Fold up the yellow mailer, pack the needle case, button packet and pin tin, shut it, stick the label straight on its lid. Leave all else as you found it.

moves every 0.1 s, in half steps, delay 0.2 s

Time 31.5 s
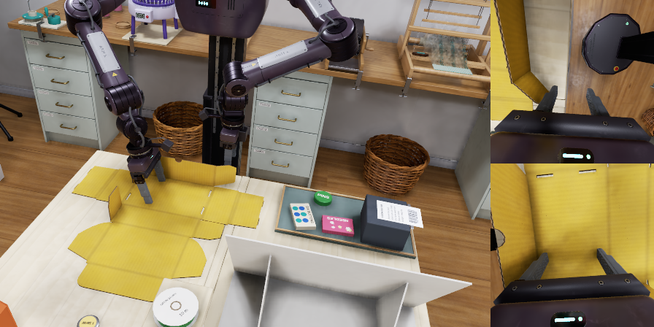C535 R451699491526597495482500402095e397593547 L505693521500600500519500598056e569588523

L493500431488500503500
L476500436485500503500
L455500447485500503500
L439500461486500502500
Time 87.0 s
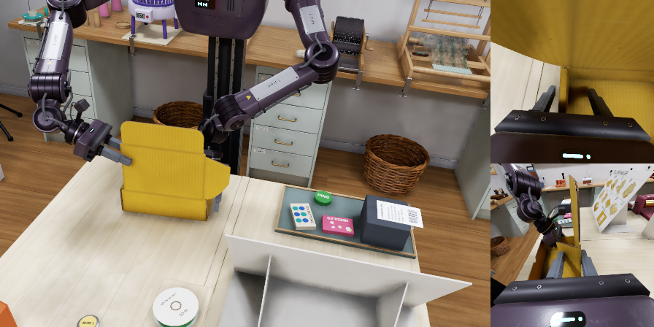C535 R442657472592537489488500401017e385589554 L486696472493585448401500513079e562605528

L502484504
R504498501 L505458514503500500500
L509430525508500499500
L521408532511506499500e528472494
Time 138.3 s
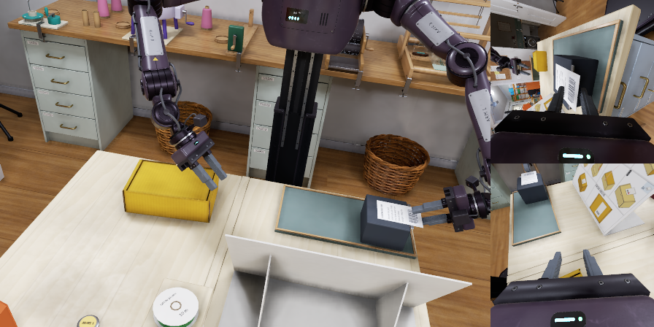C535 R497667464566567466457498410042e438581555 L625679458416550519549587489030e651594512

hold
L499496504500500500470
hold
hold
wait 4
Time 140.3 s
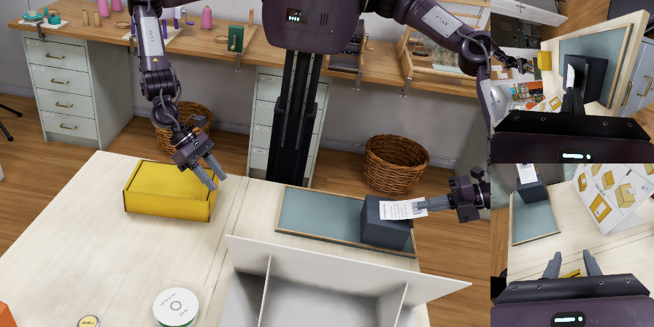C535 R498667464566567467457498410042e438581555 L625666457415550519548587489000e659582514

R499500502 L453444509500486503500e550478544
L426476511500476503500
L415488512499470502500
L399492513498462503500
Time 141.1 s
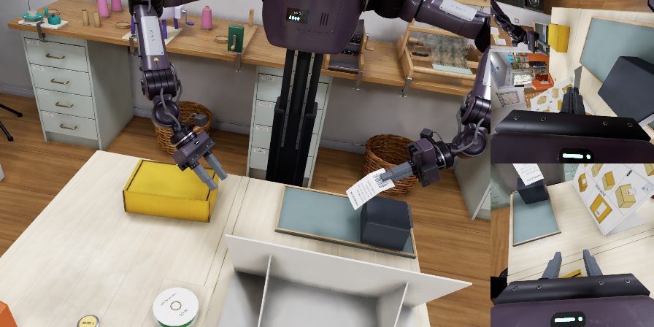C535 R498667464566567466457498410042e438581555 L591653462414547482547588507000e678581538

L374500516498452506500e477538474
L377500518497452508500e462552461
L378500520496452505500
L378502520496452505500
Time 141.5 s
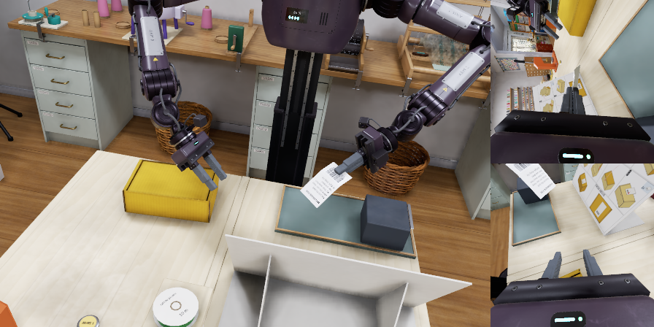C535 R497667464566567466457498410042e438581555 L563652464424543451538590520000e674589534

L380500521498452506500
L384502522498454506500e372608456
L390502521498456503500e347600462
L403504521498460503500e338580473
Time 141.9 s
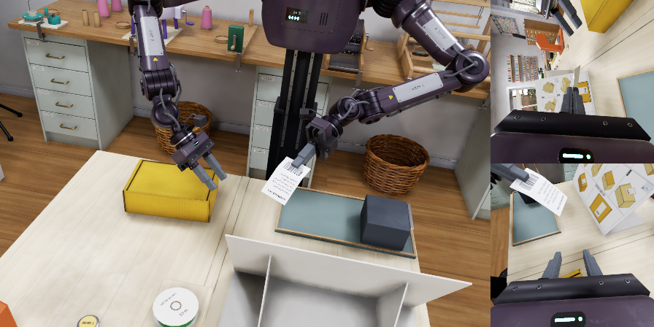C535 R497667464566567466457498410042e438581555 L537652467444539427525592530000e653610524

L418504520499466504500e348554484
L451502515499480502500
L483500509500492500500
hold
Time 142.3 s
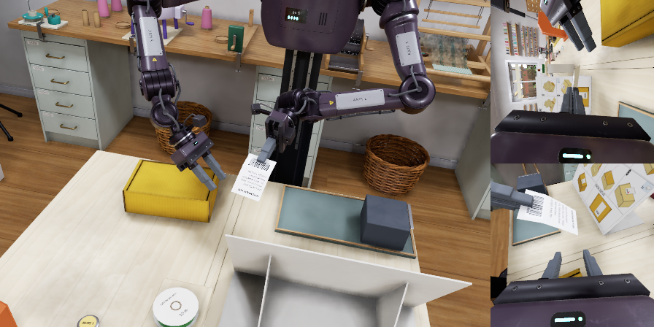C535 R497667464566567466457498410042e438581555 L519653471462537415516593534000e625622520

hold
hold
hold
hold
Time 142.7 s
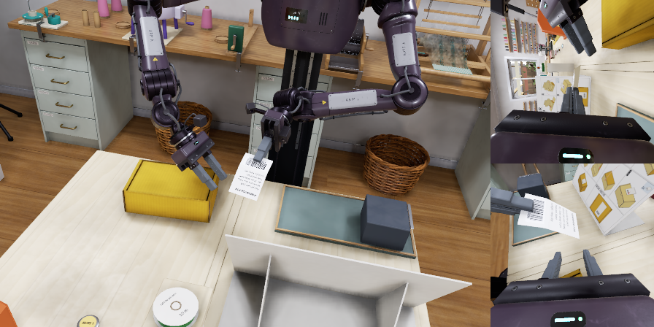C535 R497667464566567466457498410042e438581555 L520653471462538415515593534000e624622520

L500500503
hold
hold
hold
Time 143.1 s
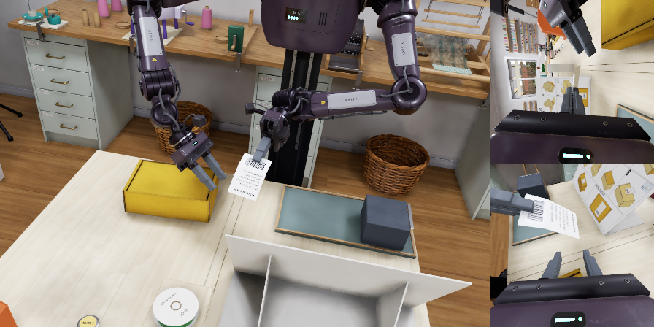C535 R497667464566567466457498410042e438581555 L519653471462538415516593534000e623622520

hold
B500498500
B498493502
B496486505
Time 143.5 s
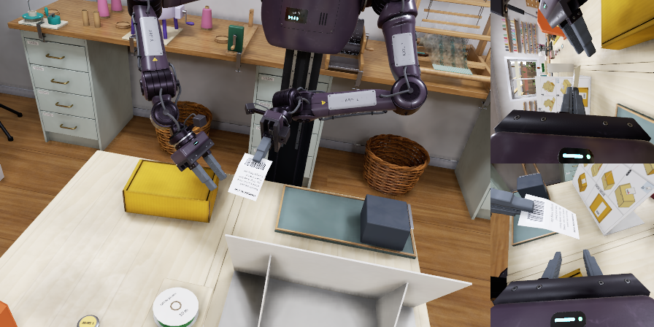C535 R497667464566567466457498410042e438581555 L519653471462538415515593534000e623622520

B495479509
B494471511
B492464513
B490459516
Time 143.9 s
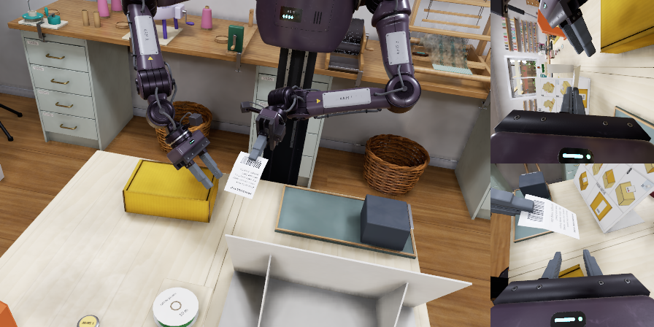C535 R493667467567567468459498409042e431581556 L515653473464538414514593535000e617622525

B489454518
B489449519
B488446520
B487443522
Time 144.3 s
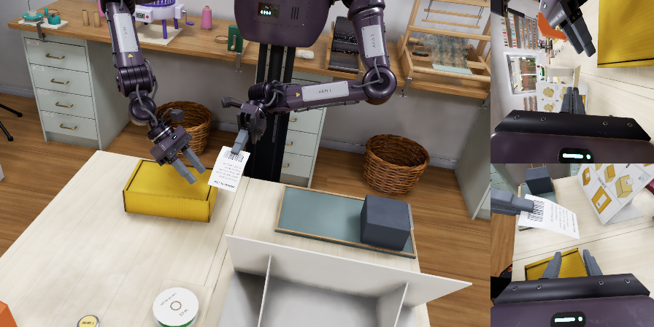C535 R480667472569567472464498407042e414581557 L502653480469537413513593535000e601622537

B487442522
B487441522
B487442522
B488444522
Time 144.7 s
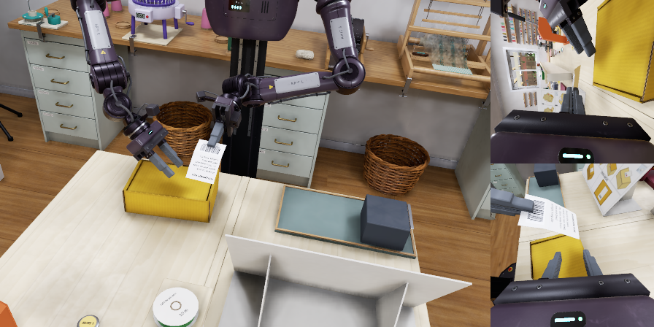C535 R464667477571567476470498405042e393581557 L486653486475538411510593536000e581622550

B488446521
B489450519
B490454517
B491459515
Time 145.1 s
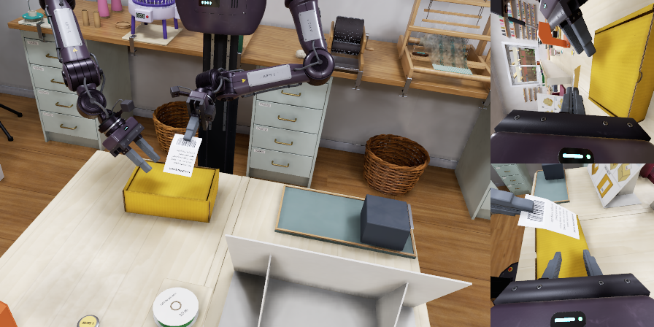C535 R448667481572567481477498403042e374581556 L469653492482538409508593537000e562622561

B491465513
B493472511
B495479509
B497487505
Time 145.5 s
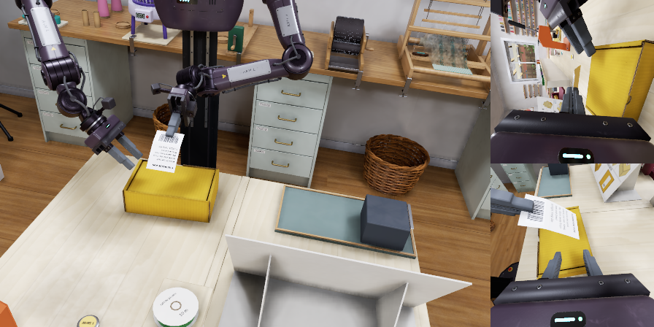C535 R439667483573567484481498402042e361581555 L459653494485538409506593537000e549622568

B499494502
hold
hold
hold
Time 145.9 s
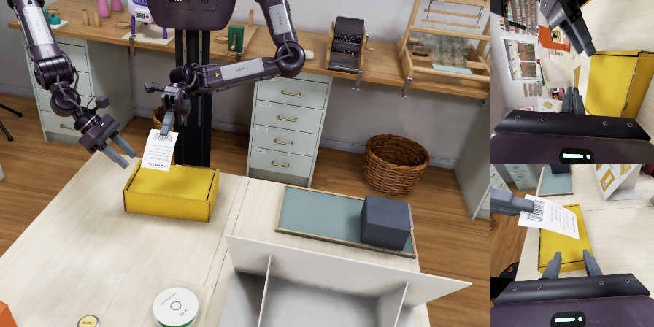C535 R438667483573567485481498402042e358581554 L458653494486538408506593537000e546622569

hold
hold
hold
hold
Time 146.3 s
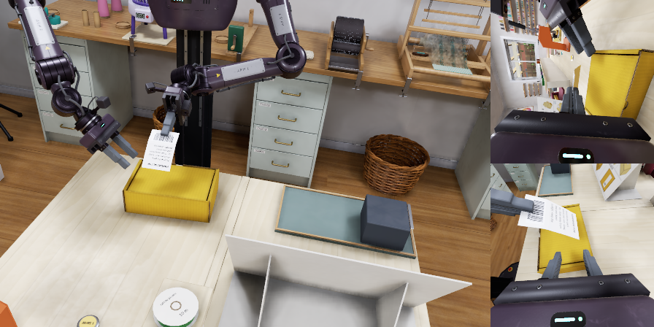C535 R438667483573567485481498402042e358581555 L458653495486538408506593537000e545622569

hold
hold
R502498504500500500482 L509528489500496500500
L513558477500492500500
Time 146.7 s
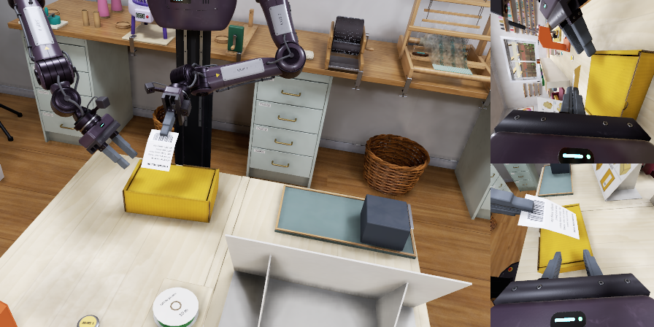C535 R438667483573567485481498402042e358581555 L458653494486538408506593537000e545622569

L512566481500492500500
R502498501 L509560492
L505546504
R506498502 L504532511499500502500
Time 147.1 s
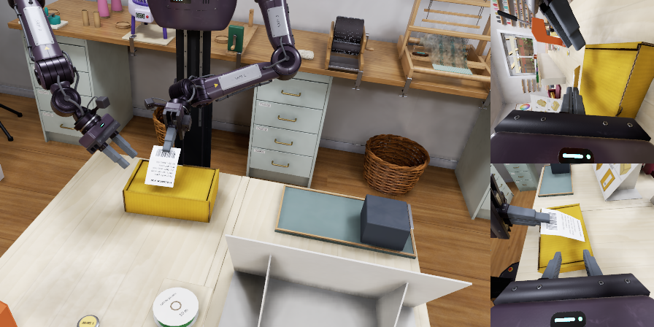C535 R438667483573567485481498402035e357581555 L460666490490538408504593537000e541626572

R522504494500496500500 L505526516
R541512483500492500500 L503524515
R562522479500492500500 L503522512
R570530481499494502500 L503518512
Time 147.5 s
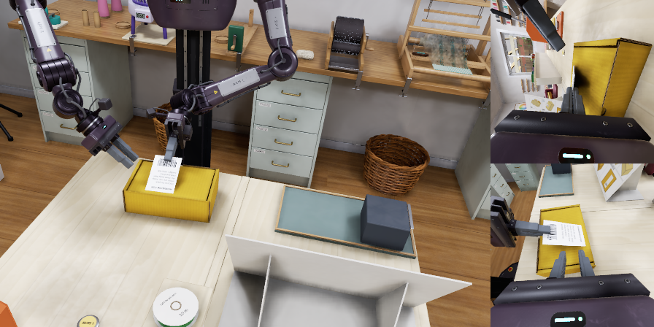C535 R442668481573567487484498401024e362583551 L460673492490537408504593537000e540628574

R557534491 L503514512
R534534499 L503508510
R514528501
R503522502
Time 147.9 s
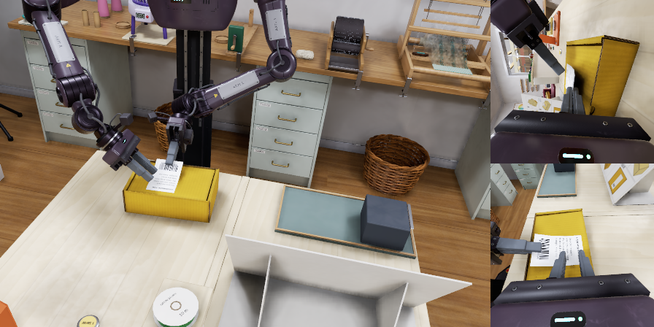C535 R454676478573567489487498401024e372588545 L461677494490537408504593537000e539629575

R500518503
R500516503500500500500 L502500501
R500520503
R501524506
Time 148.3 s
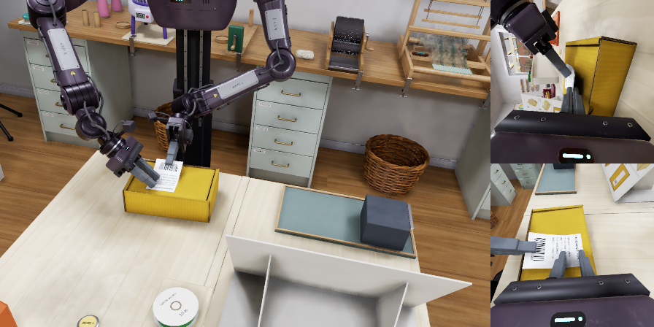C535 R454679477574566489487497401024e374591545 L460677494490537408504593537000e539629575

hold
R498526509
hold
hold
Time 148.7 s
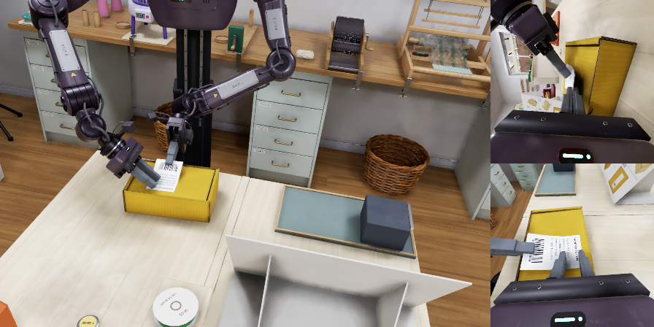C535 R455679477575565488487497401024e375591545 L460677495490537408504593537000e539629575

L502498501500500500516
L502496501
L503496502
L502496507e502496494
L503496515
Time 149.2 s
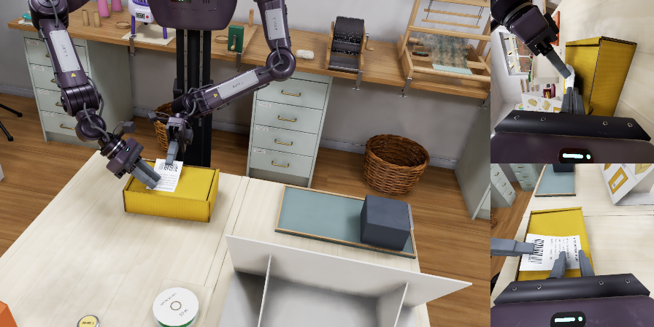C535 R455679476575565488487497401024e375592545 L460677494490537408504593537000e539629575

L505494526
L507490533
L505486529503500500500
L505476509511498499500
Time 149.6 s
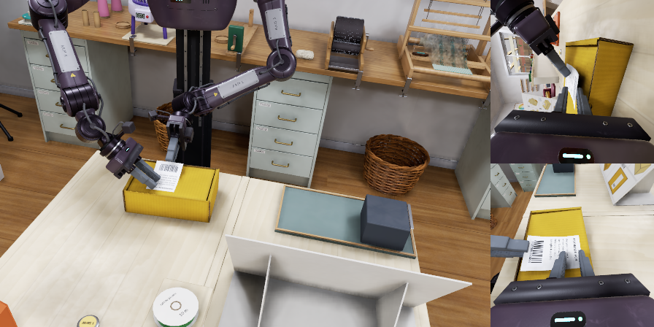C535 R455679477575565488487497401024e375592545 L461676498490537408504593537016e541629575

L505466484520498498500
L504474455530500498500
L506490434535500497500
L507498422534500496500
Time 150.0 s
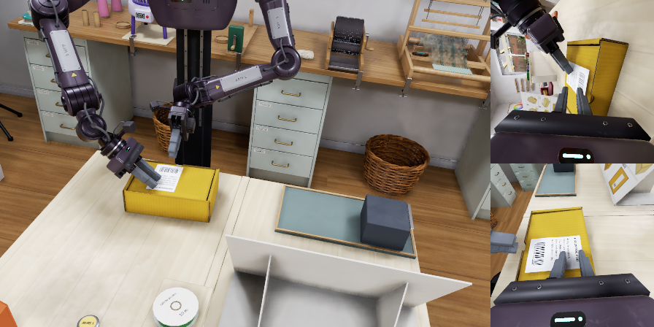C535 R455679477575565488488497401024e375592545 L462670498491547412505588547016e545627575

L503506408525502497500
L498520402517502498500
L496534421
L495540448502500501500
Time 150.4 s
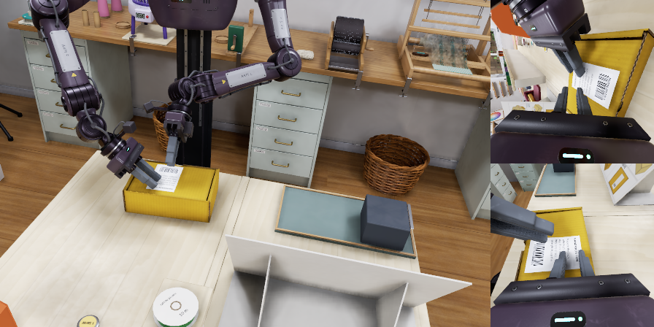C535 R455679477575565488487497401024e375592545 L463670479493565424507576565016e536630575

L497534478
L501520498
L503512515
L505512529
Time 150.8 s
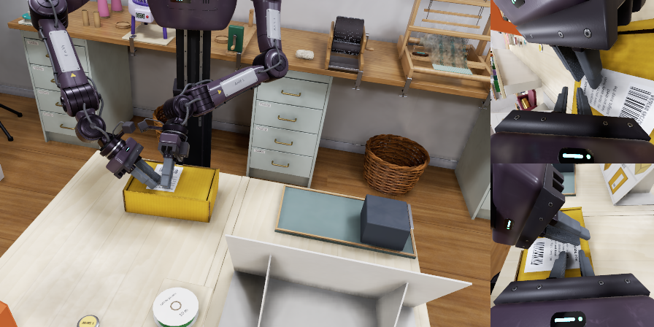C535 R455679477575565488487497401024e375592545 L461678470493567426507575566016e531629572

L507512543503500500500
L507512553
L507512559
L508512562
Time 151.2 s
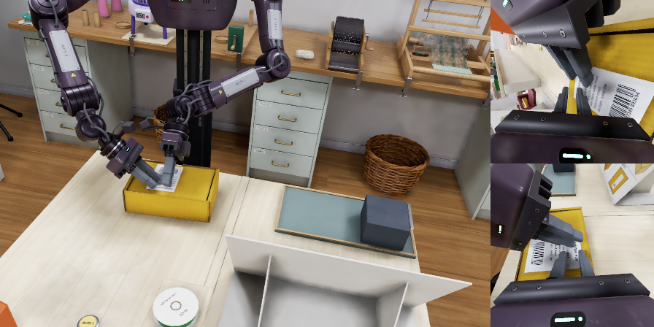C535 R455679477575565488487497401024e375592545 L462678477492566425506575566015e535631576

L507514563
L507516563
L507514563
L506512558
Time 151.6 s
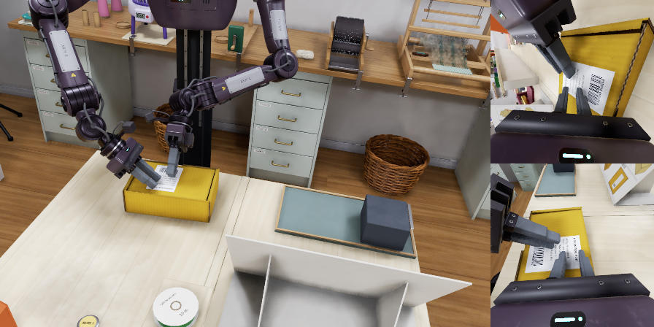C535 R455679477575565488487497401024e375592545 L464678488492565425506576565015e542631579

L503512538
hold
hold
hold
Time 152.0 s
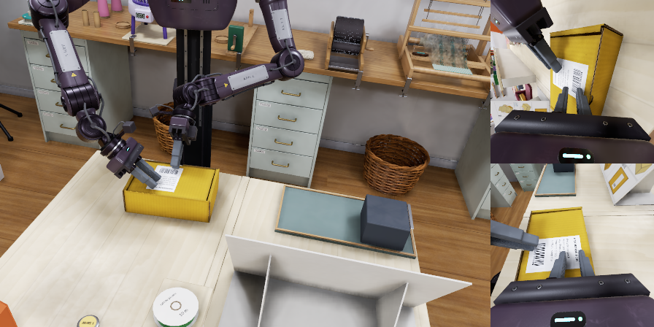C535 R455679477575565488487497401024e375592545 L464678495492566425506575565015e545631581

R495502509504500505531 L507480513503500500530
R490480510 L517450521
R474452508 L535422527
R453432509e456450514 L549414538
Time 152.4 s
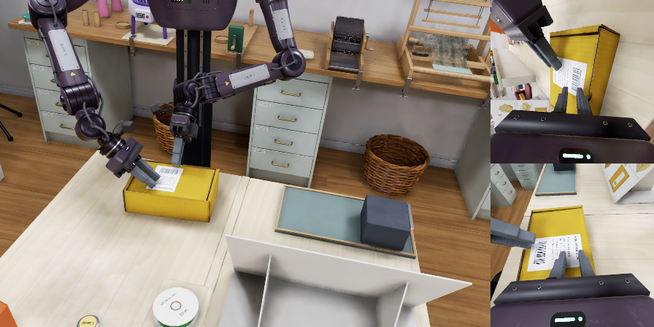C535 R454678477574566489488498401024e373590545 L466674497492567426506575566016e548630582

R433430514 L549420538
R426434514 L538434532
R433446511 L522462517
R447458507
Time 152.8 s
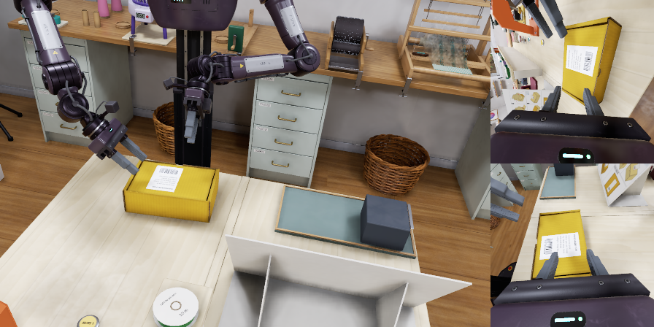C535 R440663479574567489487497401055e361580551 L476656504492567426506575566045e559626586

R470478502
L502502501500500500500
hold
hold
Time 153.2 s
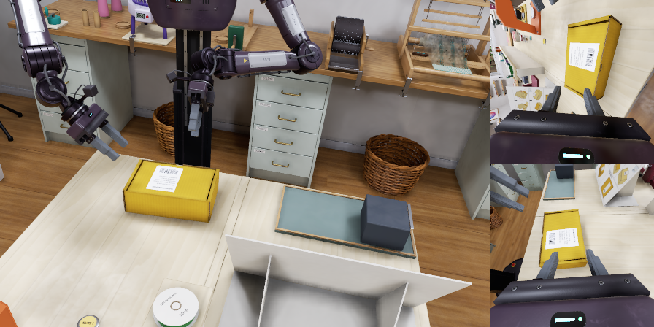C535 R433658480574567489487498401055e357576554 L476655504492567426507574567045e560626587

hold
L500498503
hold
R503498502
